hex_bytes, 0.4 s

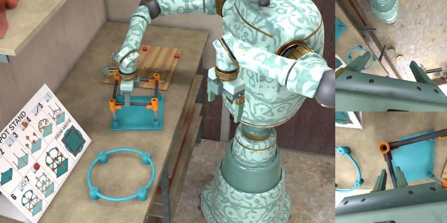R -197 1087 1309, -9 100 0, 2 0 100, 26. L 141 848 978, 0 100 0, 57 0 -82, 110. Base. Camera 1228, -2 66 75, 100 4 0

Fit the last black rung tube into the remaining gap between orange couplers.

7F280489A800800800C37800800800800800800000800800800
